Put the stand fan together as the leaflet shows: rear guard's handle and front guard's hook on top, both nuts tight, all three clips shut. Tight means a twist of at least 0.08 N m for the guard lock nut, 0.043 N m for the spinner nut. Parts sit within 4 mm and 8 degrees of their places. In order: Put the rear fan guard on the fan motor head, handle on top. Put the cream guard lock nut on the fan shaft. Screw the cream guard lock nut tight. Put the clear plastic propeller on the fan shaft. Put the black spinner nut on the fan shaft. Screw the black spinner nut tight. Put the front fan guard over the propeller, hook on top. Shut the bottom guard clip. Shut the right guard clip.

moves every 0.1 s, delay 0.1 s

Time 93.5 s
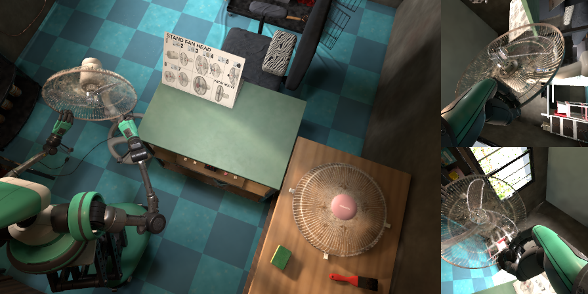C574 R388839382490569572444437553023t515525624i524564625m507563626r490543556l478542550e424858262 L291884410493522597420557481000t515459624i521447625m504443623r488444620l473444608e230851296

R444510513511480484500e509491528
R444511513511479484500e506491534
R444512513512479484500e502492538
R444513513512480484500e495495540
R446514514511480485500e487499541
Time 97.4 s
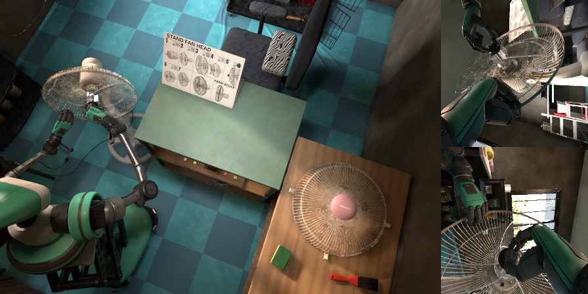C574 R339852405466549580412453491028t516523624i524567626m507565625r490543556l478542550e413858298 L291884410493522597420557481000t515459624i521447625m504443623r488444620l473444608e230851296

Rt499491500i500511500m500515500r500499502l501497503
Rt499494500i500509500m499516500r500498506l500499504
Rt499498500m499514500r500499504l500499503
Ri500500499m499502500r500499507l501499505
Ri500499500m500496501r500499505l501499504
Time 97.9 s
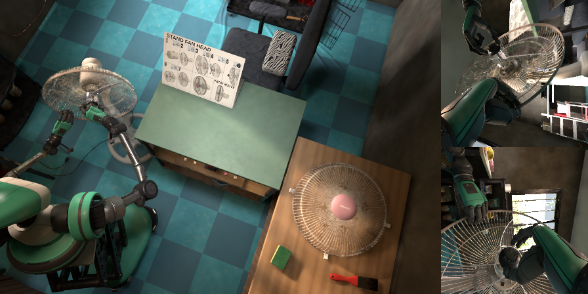C574 R339852406466549580412453491049t515516624i524578626m506582625r490541561l478540554e413858298 L291884410493522597420557481000t515459624i521447625m504443623r488444620l473444608e230851296

Rr500499503l501500504 Lt506470485m500501500r500502499
Rr500500502
R500500499501501500500m500499500r500500501l500500501
R500501499507504501500
R500502499513508501500
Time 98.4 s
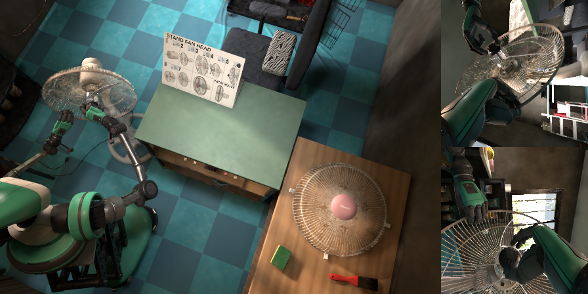C574 R339852405466549581412453491046t515516624i524577626m506578626r490540566l479539559e413858298 L291884410493522597420557481000t515459624i521447625m504443623r488444620l473444608e230851296

R499503499516509502500
R499503499518509502500
R500504499518510502500
R500504499516510501500
R497501499510506500500
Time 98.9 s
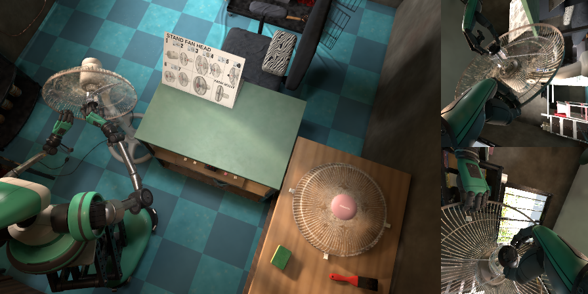C574 R339852405477522595412453490046t515516624i524577626m506578626r490540566l479539559e403867288 L291884410493522597420557481000t515459624i521447625m504443623r488444620l473444608e230851296

R493498498
R488500497
R484504496e496502501
R481502496e497501502
R481496497e500499505
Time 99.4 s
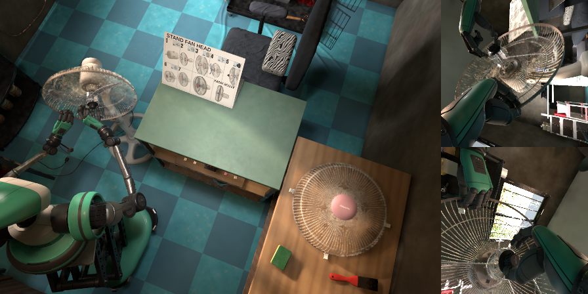C574 R334853404482514597412454490048t515515624i524577626m506578626r490540566l479539559e396871285 L291884410493522597420557481000t515459624i521447625m504442623r488444620l473444608e230851296

R485488498t500504500
R491483500t497506500
R499479502t494506500
R508480503t490504500
R515486505t489499500
